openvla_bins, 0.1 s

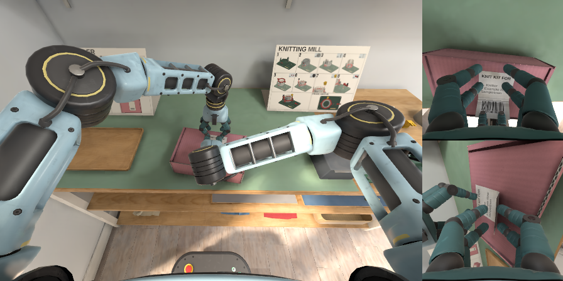R 6 32 557, 7 -8 99, -7 99 8, 14, tips 18 -15 131, 19 14 131, -19 16 131, -19 -15 131. L 15 -34 618, 1 59 81, 100 7 -6, 34, tips 19 25 131, 19 -25 131, -19 -25 131, -19 25 131. Base. Head 0 51. Camera 1367, 0 -63 -78

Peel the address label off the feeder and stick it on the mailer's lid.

128 128 128 128 128 128 31 128 128 128 128 129 128 128 128 128 128 128 128 128 139 122 128 132 134 78 128 128 128 128 128 128 128 128 128 128 128 128 128 128 128 128 128
